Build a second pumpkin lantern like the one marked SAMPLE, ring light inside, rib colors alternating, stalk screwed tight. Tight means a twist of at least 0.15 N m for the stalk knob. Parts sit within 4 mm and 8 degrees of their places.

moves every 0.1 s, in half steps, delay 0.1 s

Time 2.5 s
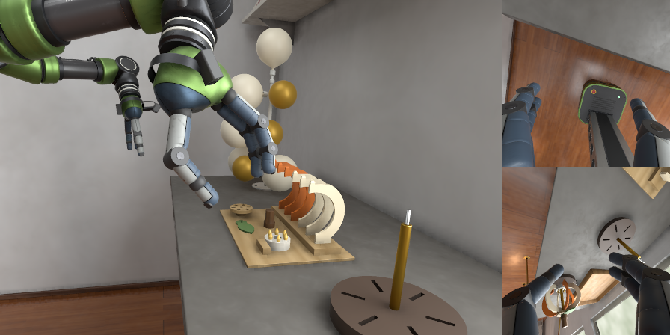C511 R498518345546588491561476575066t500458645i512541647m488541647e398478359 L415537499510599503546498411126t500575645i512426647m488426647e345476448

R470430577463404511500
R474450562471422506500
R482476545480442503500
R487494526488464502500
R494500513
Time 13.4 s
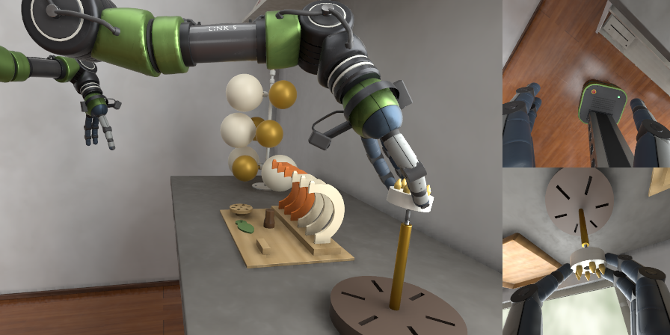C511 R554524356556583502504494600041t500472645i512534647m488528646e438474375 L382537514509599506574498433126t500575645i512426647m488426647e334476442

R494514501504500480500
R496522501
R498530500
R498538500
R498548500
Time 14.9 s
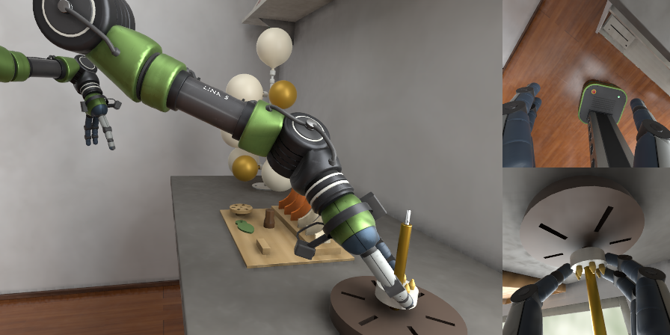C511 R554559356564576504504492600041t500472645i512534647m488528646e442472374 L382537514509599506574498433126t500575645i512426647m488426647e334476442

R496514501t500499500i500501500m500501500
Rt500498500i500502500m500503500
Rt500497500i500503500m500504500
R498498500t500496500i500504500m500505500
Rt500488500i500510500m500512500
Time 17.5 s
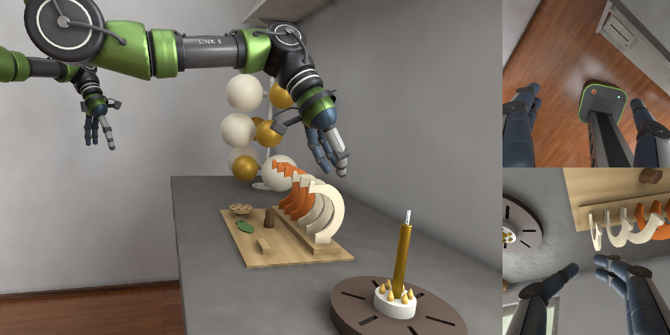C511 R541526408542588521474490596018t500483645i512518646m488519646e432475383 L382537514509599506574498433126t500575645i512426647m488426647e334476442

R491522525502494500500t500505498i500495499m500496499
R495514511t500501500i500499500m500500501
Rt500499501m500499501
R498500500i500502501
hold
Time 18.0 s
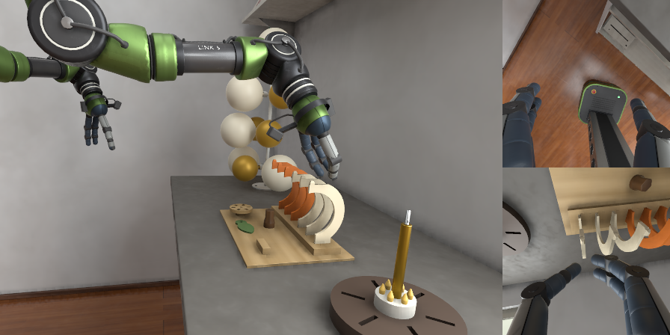C511 R540529411541588522471489595017t500483646i512517647m488517647e432475384 L382537514509599506574498433126t500575645i512426647m488426647e334476442

hold
R498516498502500500500
R498534498
R498544498
R496540499
R496530499
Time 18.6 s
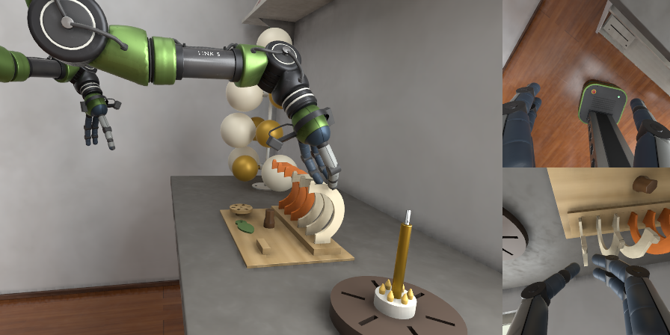C511 R540534411541588523471489595017t500482646i512517647m488517647e432475384 L382537514509599506574498433126t500575645i512426647m488426647e334476442

R496520501
hold
hold
hold
Rt500505500i500496500m500495500
Ri500495500m500494500
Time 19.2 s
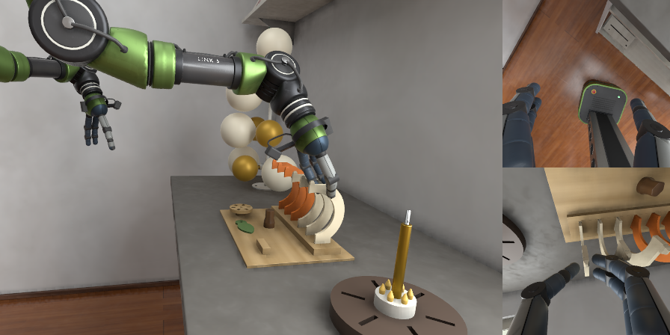C511 R540538411541588523471488595017t500482646i512517647m488517647e432475384 L382537514509599506574498433126t500575645i512426647m488426647e334476442

Rt500505500i500495500m500494500
Rt500506500i500494500m500494500
Rt500505500i500495500m500494500
Rt500506500i500494500m500494500
Rt500502499i500499499m500497499
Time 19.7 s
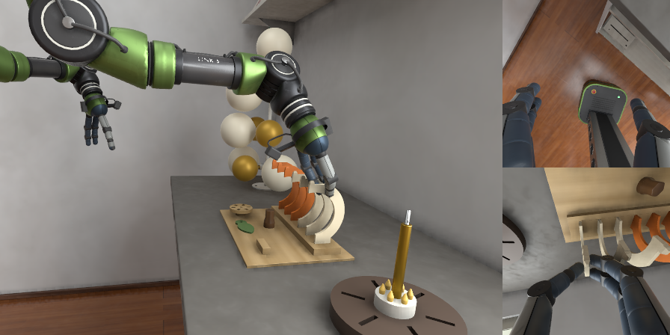C511 R540538411541588523471488595003t500489646i512510647m488509648e432475384 L382537514509599506574498433126t500575645i512426647m488426647e334476442

Rt500510495i500493497m500491496
Rt500519490i500486493m500485492
Rt500524485i500481490m500480489
Ri500482491
R499490504496498499500t500523487i500482491m500480490
R498480508492498498500
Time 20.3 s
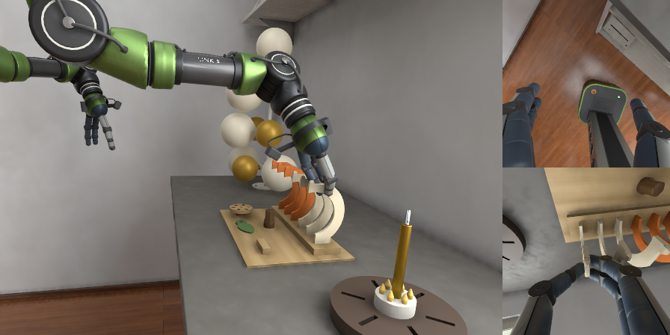C511 R540538411541588523471489595000t500492644i512509646m488508647e432475384 L382537514509599506574498433126t500575645i512426647m488426647e334476442

R498470508
R497462505
R498460502
R496462501
R498472500
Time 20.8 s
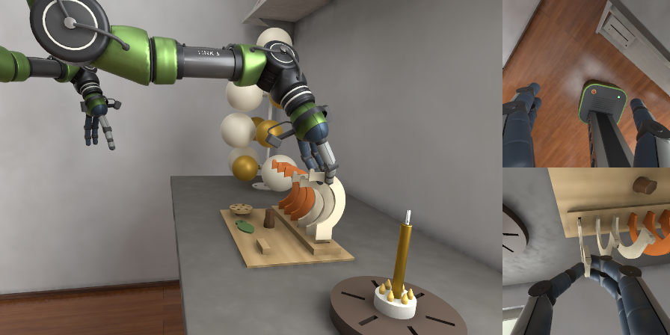C511 R539531413541589520470492595000t500492644i512509646m488508647e432475384 L382537514509599506574498433126t500575645i512426647m488426647e334476442

hold
hold
hold
hold
R503484486500504500500
R511470468500510502500
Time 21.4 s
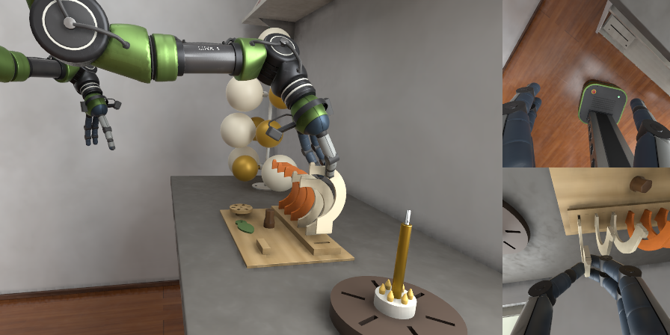C511 R540529413541589520470492595000t500492644i512509646m488508647e432475384 L382537514509599506574498433126t500575645i512426647m488426647e334476442

R526464436501520504500
R539468404503530507500
R552474376502538509500
R560476360505542507500
R563482352509544504500
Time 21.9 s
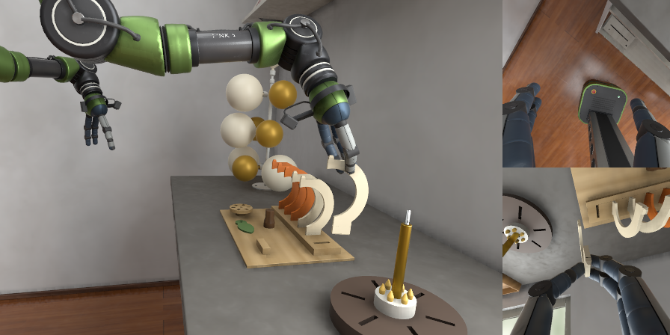C511 R547523396541590514488490599000t500492644i512509646m488508647e437474383 L382537514509599506574498433126t500575645i512426647m488426647e334476442

R564488348516544501500
R566494347522542501500
R567498345531540499500
R565504344537536500500
R559512345540532503500
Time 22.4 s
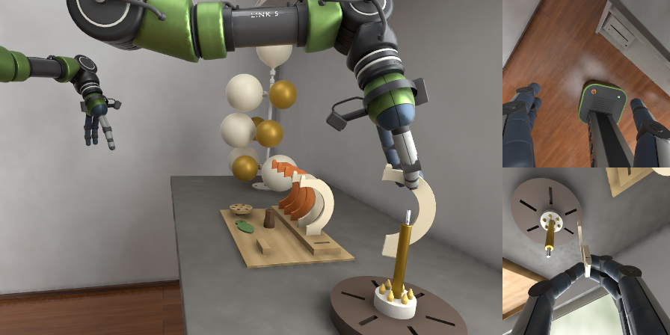C511 R562522363544588517519472594000t500492644i512509646m488508647e455467373 L382537514509599506574498433126t500575645i512426647m488426647e334476442

R542526356537526508500t500522489i500481491m500480490
R526540375532520513500
R510548410522512513500
R502546445512508509500
R495532474
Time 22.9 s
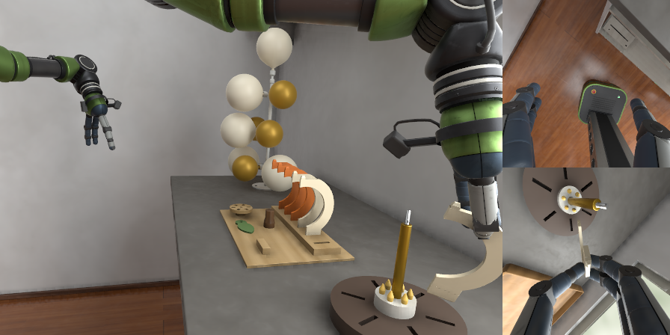C511 R569531340540587530534456583000t500491645i512509646m488508647e471455359 L382536514509599506574498433126t500575645i512426647m488426647e334476442

R496516491
hold
hold
hold
hold
R496502499502500500500
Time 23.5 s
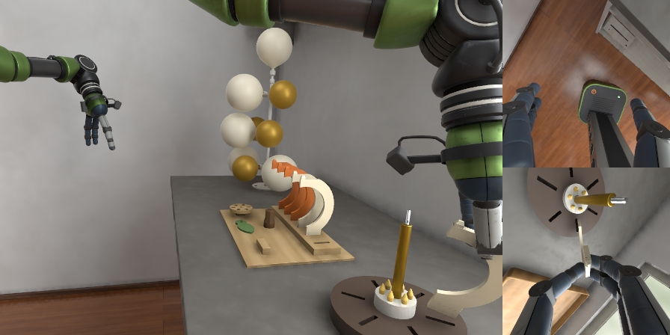C511 R569533338540587530535456583000t500491645i512509646m488508647e472453358 L382537514509599506574498433126t500575645i512426647m488426647e334476442

R496508499
R497510497
R497508497
R499504494
R499502494
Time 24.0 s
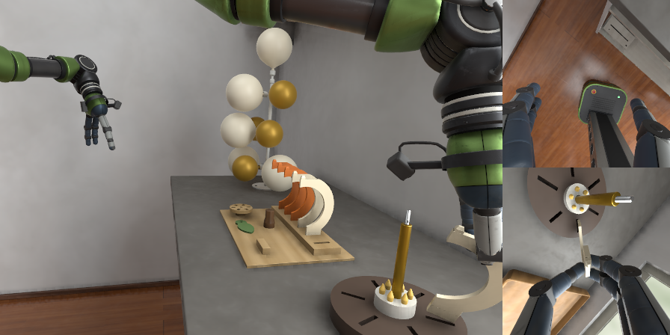C511 R569535338540587531535455582000t500491645i512509646m488508647e473452358 L382537514509599506574498433126t500575645i512426647m488426647e334476442

R501498494
R502496498495498503500
R508494512486498507500
R512490527475500511500
R509490543465502511500
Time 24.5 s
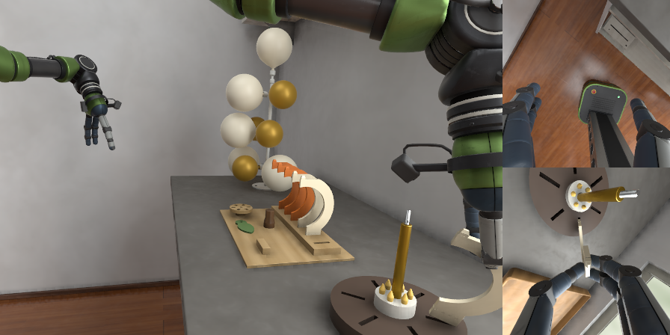C511 R570535337538588529535457583000t500491645i512509646m488508647e476449357 L382536514509599506574498433126t500575645i512426647m488426647e334476442

R505490552457502507500
R491496558456502496500
R482498555458502487500
R471502547465502480500
R469502536472502478500
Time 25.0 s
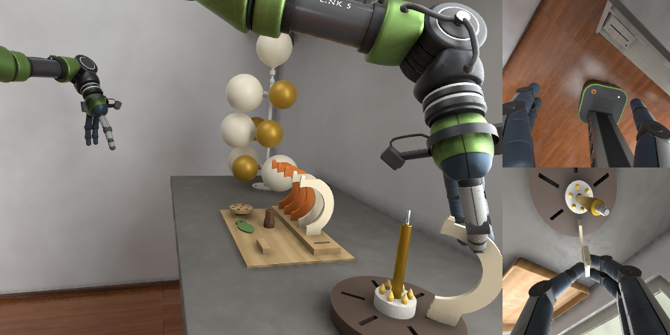C511 R570535347536593504537482591000t500491645i512509646m488508647e474453369 L382537514509599506574498433126t500575645i512426647m488426647e334476442

R477502522
R485500511492500490500
hold
hold
hold
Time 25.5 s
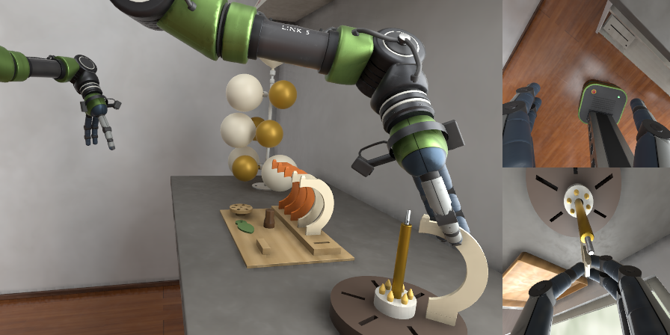C511 R567535351545589492536490593000t500491645i512509646m488508647e464461374 L382537514509599506574498433126t500575645i512426647m488426647e334476442

hold
R498502502
R498508502
R499510504
R501510506t500521488m500479489
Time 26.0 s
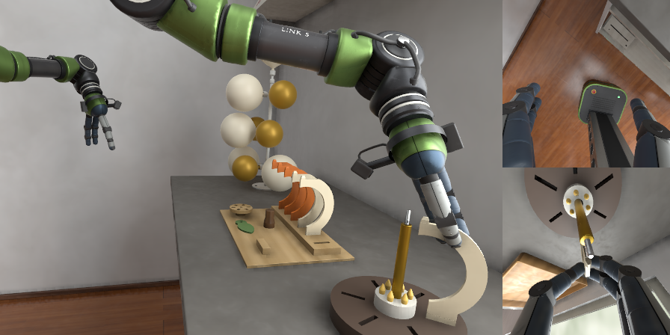C511 R567536351546589492536490593000t500491645i512509646m488508647e464461374 L382537514509599506574498433126t500575645i512426647m488426647e334476442

R501506506
R501502506t500516492i500485493m500484492
Rt500506498i500495498m500494498
Rt500499500i500501500m500501500
Rt500498500i500502500m500502500
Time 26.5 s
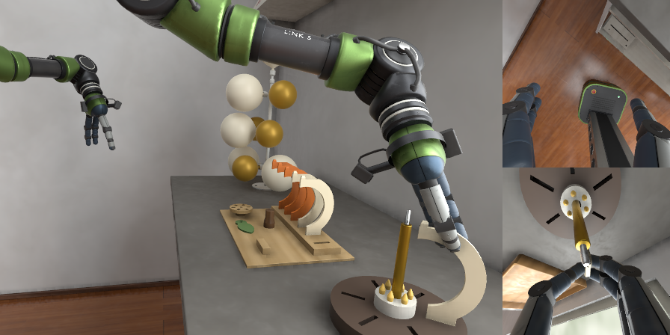C511 R567538352546589492536490593001t500491645i512509647m488509647e466460374 L382537514509599506574498433126t500575645i512426647m488426647e334476442

Rt500497500i500503500m500503500
Rt500496500i500504500m500504500
Rt500493500i500506500m500506499
Rt500495500i500504500
Rm500503499
Rm500501500
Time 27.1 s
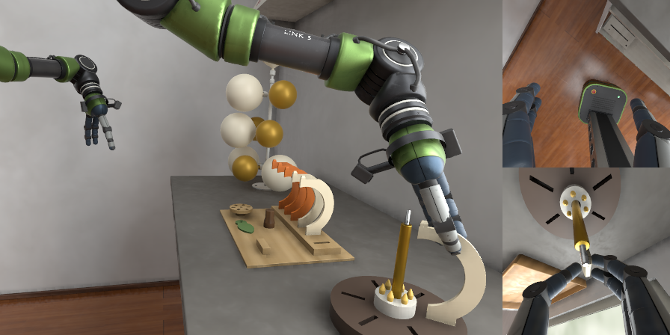C511 R567538352546589492536490593015t500483645i512516647m488516646e466460374 L382537514509599506574498433126t500575645i512426647m488426647e334476442

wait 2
R498474502
R496452507
R489430530500494502500
R476424560499484504500t500499500i500501500m500501500
R460434598498474508500
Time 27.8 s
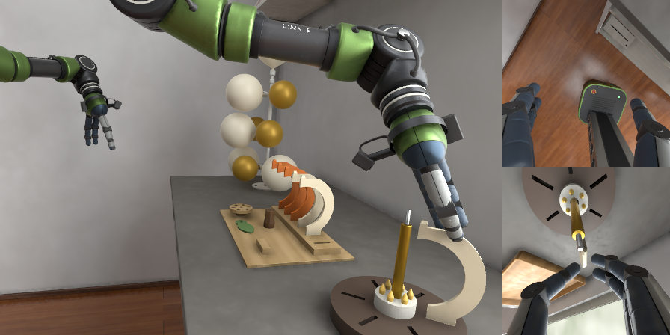C511 R567530355545589493535490593016t500483645i512516647m488516647e461463376 L382536514509599506574498433126t500575645i512426647m488426647e334476442

R446452625498466510500
R436470644500460510500
R430484650500458510500
R428492652502456509500
R430496652502456509500
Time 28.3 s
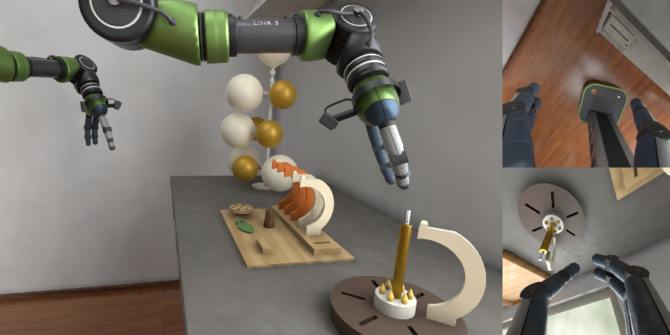C511 R557523378541591501514492599018t500482645i512517647m488517647e451469381 L382537514509599506574498433126t500575645i512426647m488426647e334476442

R430502650505456507500
R430506649507456506500
R435512639507458506500
R442518624507462504500
R457528593505472503500
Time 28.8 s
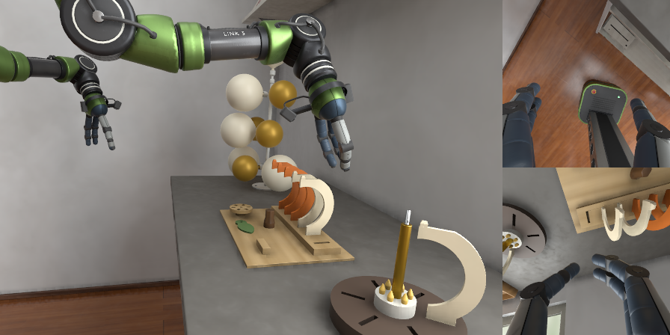C511 R542524412533593516481490598018t500482645i512517647m488517647e439473388 L382537514509599506574498433126t500575645i512426647m488426647e334476442

R471534559505482503500
R485528530504490501500
hold
hold
hold
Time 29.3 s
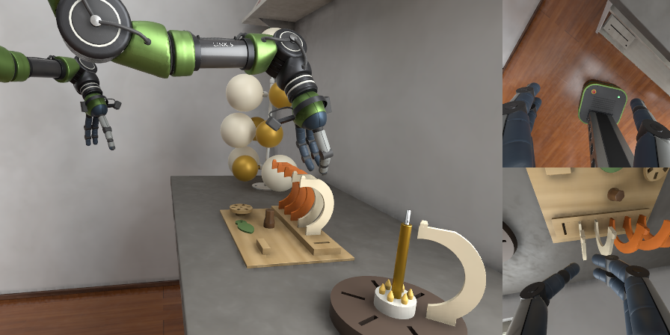C511 R537529422530593522471487595018t500482645i512517647m488517647e438473388 L382537514509599506574498433126t500575645i512426647m488426647e334476442

hold
R498516500
R498534500500500502500
R498544500
R498540500
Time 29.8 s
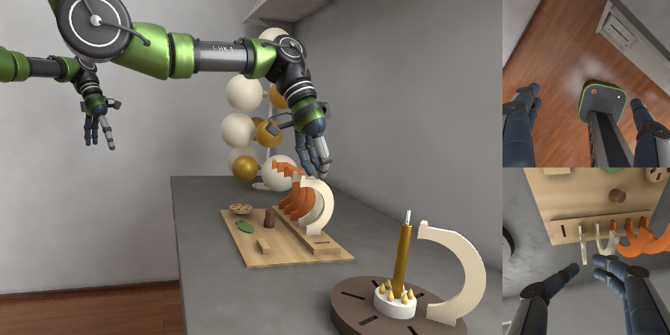C511 R537532422529593522471487595018t500482645i512517647m488517647e438473389 L382537514509599506574498433126t500575645i512426647m488426647e334476442

R498530500
R498520500
hold
hold
hold
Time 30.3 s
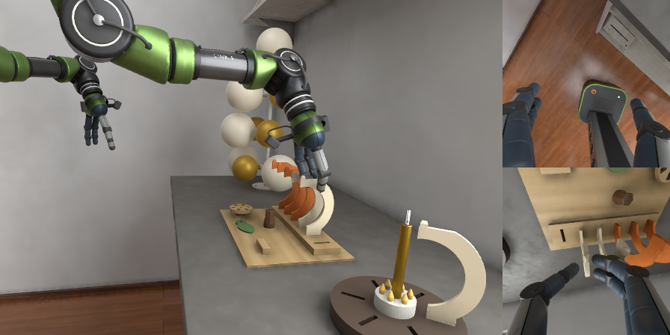C511 R537538422529593522471487595018t500482645i512517647m488517647e439473389 L382537514509599506574498433126t500575645i512426647m488426647e334476442

Rt500504500i500495500m500496500
Rm500495500
Rt500504500i500495500m500495500
R498498500t500504500i500494500m500495500
Rt500504500i500495500m500495500
Rt500504500i500494500m500495500
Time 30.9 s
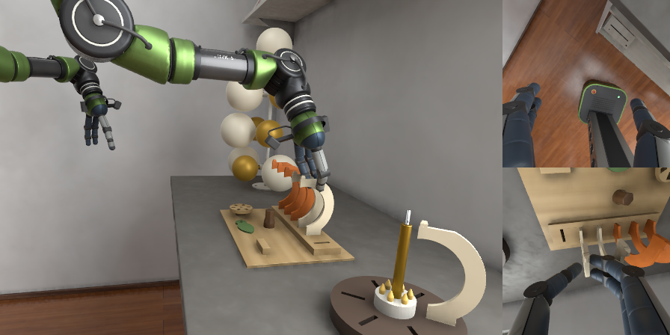C511 R537538422529593522471487595007t500487645i512511647m488511647e439473389 L382537514509599506574498433126t500575645i512426647m488426647e334476442

Rt500505500i500494500m500495500
Rt500501500i500498500m500499500
Rt500509496i500492496m500493497
Rt500518490i500486492m500486493
R498498500t500524486i500481489m500482490
R497490505496500499500t500522487
